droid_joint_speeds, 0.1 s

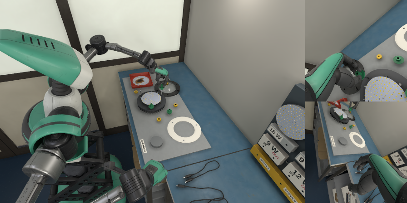R joints 101 116 -75 126 120 -68 -36, 360 -380 955, 1 0 -100, 72 70 1, 47, tips 15 16 125, 24 77 125, 6 78 125, -10 40 66, -21 39 59. L joints 124 55 -106 107 71 -66 57, 589 195 936, -1 1 -100, -100 1 1, 6, tips 15 -35 124, 24 -56 126, 7 -56 125, -10 -42 56, -22 -42 51. Torso joints 167. Base. Camera 296 -664 1605, 19 72 -67, 96 -27 -1

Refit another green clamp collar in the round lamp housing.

[0.00, 0.01, 0.00, 0.00, 0.00, 0.00, 0.00, 0.51, 0.000, 0.000, 0.000, 0.000, 0.000, 0.000, 0.000, 0.000, 0.000, 0.000, 0.000, 0.000, 0.000, 0.000, 0.000, -0.03, 0.04, -0.01, 0.02, -0.04, 0.03, 0.00, 1.00, 0.000, 0.000, 0.000, 0.000, 0.000, 0.000, 0.000, 0.000, 0.000, 0.000, 0.000, 0.000, 0.000, 0.000, 0.000, 0.000, 0.000, 0.000, 0.00]
